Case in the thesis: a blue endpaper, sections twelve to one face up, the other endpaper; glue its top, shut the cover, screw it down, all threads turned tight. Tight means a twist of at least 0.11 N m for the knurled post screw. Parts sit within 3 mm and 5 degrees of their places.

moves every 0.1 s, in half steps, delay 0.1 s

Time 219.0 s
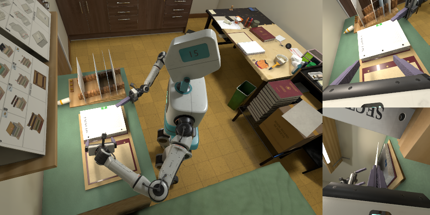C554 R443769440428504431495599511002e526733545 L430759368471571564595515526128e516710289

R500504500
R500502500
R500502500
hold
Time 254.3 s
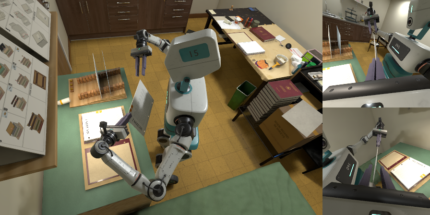C554 R485694446503545411414546520031e525708550 L475704383537530588587454479002e512712291

R502526443
R502524449
R501518465
R501510482
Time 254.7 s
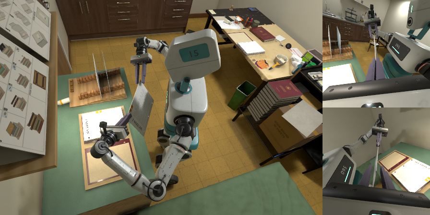C554 R485699435502545411413546521031e519710548 L475704383537530588587454479002e512712291

hold
hold
R499498501500500500492
hold
R500500500
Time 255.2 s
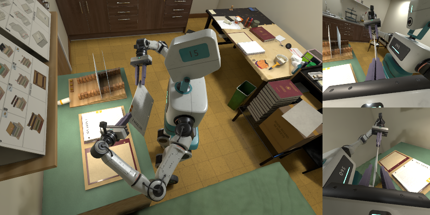C554 R485700434502545411413545521031e518710547 L475704383537530588587454479002e512712291

hold
R500500500500500500492
hold
R500500500500500500494
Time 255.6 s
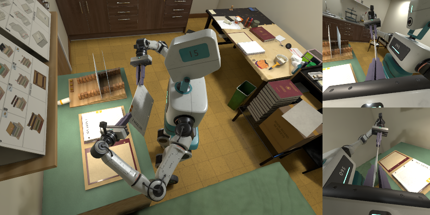C554 R485700434502545411413545521015e518710547 L475704383537530588587454479002e512712291

hold
R500500500500500500497
hold
R500500500500500500497
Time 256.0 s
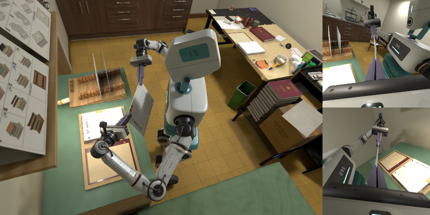C554 R485700434502545411413545521002e518710547 L475704383537530588587454479002e512712291

hold
hold
L500500500500500500528
hold
hold
